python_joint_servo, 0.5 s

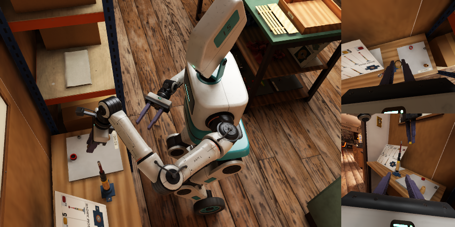R joints -19 35 -30 141 -144 22 -17, 342 6 140, 60 80 -9, 80 -60 0, 52. L joints 103 38 -77 93 -97 97 54, 563 189 293, 40 0 -92, 0 -100 0, 26. Torso joints 252. Base. Camera 387 796 1311, -12 -58 -81, -99 14 5
right.servo_j([-0.331, 0.607, -0.525, 2.468, -2.509, 0.379, -0.303])
right.gripper.move(0.052)
left.servo_j([1.805, 0.665, -1.336, 1.623, -1.699, 1.702, 0.937])
left.gripper.move(0.026)
torso.move(0.252)
base.move(0.000, 0.000, 0.000)

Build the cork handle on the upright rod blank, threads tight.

left.servo_j([1.854, 0.837, -1.285, 1.698, -1.641, 1.794, 0.896])
left.gripper.move(0.000)
